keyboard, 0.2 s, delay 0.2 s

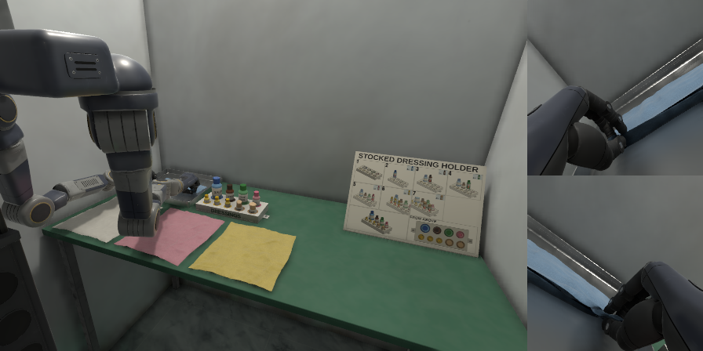R -307 512 1130, 21 78 59, 26 -62 74, 0, tips 15 33 123, 20 48 125, 3 46 124, -10 43 56, -22 42 51. L -510 514 1194, 21 78 59, -26 62 -74, 0, tips 16 -41 122, 24 -57 125, 5 -55 124, -10 -43 56, -22 -42 51. Base. Camera 541, 1 36 93, 100 -3 0

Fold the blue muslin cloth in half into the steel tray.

R> a2 r1 s6 thumb 0 -6 2 index 1 6 3 middle 0 5 2 ring 0 -1 2 little 0 -1 1 L> a3 r1 s6 thumb -1 7 4 index 1 -5 2 middle 0 -4 2 ring 0 1 2
